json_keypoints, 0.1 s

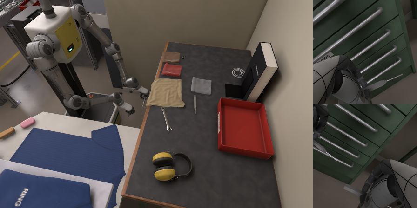R 498 -95 469, 0 3 -100, 98 -19 0, 0, tips 17 37 122, 20 60 123, 7 48 69, -11 46 62. L 589 99 461, 0 -2 -100, -100 0 0, 0, tips 18 -40 123, 19 -61 124, 7 -48 69, -11 -47 60. Base. Camera 924 -1001 1820, -12 61 -78, 98 18 -1
{"right": {"points": [497.5, -98.8, 589.3, 488.1, -93.0, 469.4, 507.8, -96.7, 469.3], "thumb": [17.5, 37.4, 122.2], "index": [19.5, 59.6, 123.4], "middle": [7.1, 47.6, 69.1], "ring": [-10.7, 45.8, 62.2]}, "left": {"points": [589.1, 101.1, 580.5, 579.0, 99.0, 460.5, 599.0, 98.9, 460.5], "thumb": [17.8, -39.6, 122.6], "index": [18.9, -61.3, 124.1], "middle": [7.2, -48.5, 68.7], "ring": [-11.1, -46.6, 60.3]}, "base": [0.0, 0.0, 0.000]}

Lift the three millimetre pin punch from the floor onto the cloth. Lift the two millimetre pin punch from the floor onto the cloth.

{"right": {"points": [497.9, -99.0, 593.4, 488.6, -93.2, 473.4, 508.2, -96.9, 473.4], "thumb": [17.4, 41.5, 121.1], "index": [20.2, 55.4, 121.3], "middle": [7.0, 47.7, 69.9], "ring": [-10.7, 45.9, 62.2]}, "left": {"points": [588.7, 101.2, 584.4, 578.6, 99.1, 464.4, 598.6, 99.1, 464.4], "thumb": [15.9, -45.6, 120.4], "index": [20.2, -56.8, 121.8], "middle": [7.2, -48.5, 68.1], "ring": [-11.1, -46.6, 60.7]}, "base": [0.1, -0.1, 0.000]}
